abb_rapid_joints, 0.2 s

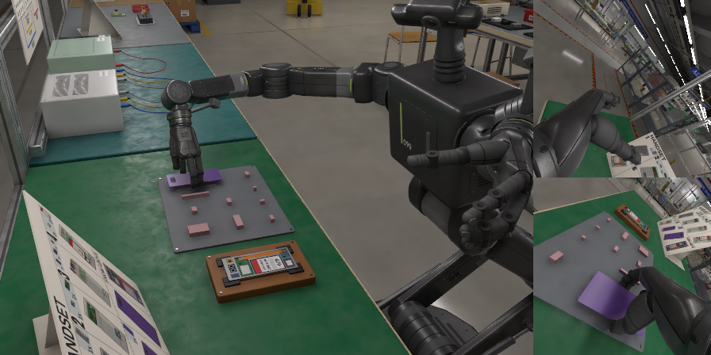R joints 92 44 -80 57 119 -83 -80, 591 -283 19, 0 0 -100, -1 100 0, 66, tips 15 4 124, 24 85 125, 7 85 125, -10 40 61, -21 40 55. L joints 17 76 46 133 41 -95 133, 417 495 381, 99 -6 -15, -4 -99 11, 96, tips 15 12 123, 21 -106 124, 4 -106 125, -13 -107 122, -28 -104 102. Torso joints 179. Base. Camera 752 903 665, -26 -84 -48, -96 30 0
T_ROB_R: MoveAbsJ [91.8,43.7,-79.9,56.9,119.0,-83.3,-79.5], vmax, fine, tool0;
T_ROB_R: g_MoveTo 66.2;
T_ROB_R: Set_thumb [15.0,3.6,124.2];
T_ROB_R: Set_index [24.0,84.7,125.2];
T_ROB_R: Set_middle [6.6,84.8,125.2];
T_ROB_R: Set_ring [-9.9,40.1,60.7];
T_ROB_R: Set_little [-21.4,40.0,54.9];
T_ROB_L: MoveAbsJ [16.8,75.6,45.6,133.1,41.2,-94.9,132.9], vmax, fine, tool0;
T_ROB_L: g_MoveTo 96.0;
T_ROB_L: Set_thumb [15.0,12.0,123.1];
T_ROB_L: Set_index [21.1,-105.6,124.2];
T_ROB_L: Set_middle [4.0,-106.2,125.3];
T_ROB_L: Set_ring [-12.6,-106.9,121.5];
T_ROB_L: Set_little [-28.2,-104.4,102.2];
Set_torso [179.3];
Set_base [0.0,0.0,0.0];

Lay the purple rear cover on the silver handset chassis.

T_ROB_R: MoveAbsJ [92.4,43.7,-79.7,57.1,119.0,-83.9,-79.0], vmax, fine, tool0;
T_ROB_R: g_MoveTo 51.3;
T_ROB_R: Set_thumb [15.1,10.0,124.8];
T_ROB_R: Set_index [23.7,81.7,125.2];
T_ROB_R: Set_middle [6.5,81.8,125.0];
T_ROB_R: Set_ring [-10.0,40.1,59.9];
T_ROB_R: Set_little [-21.0,39.9,55.0];
Set_base [0.1,-0.2,0.0];
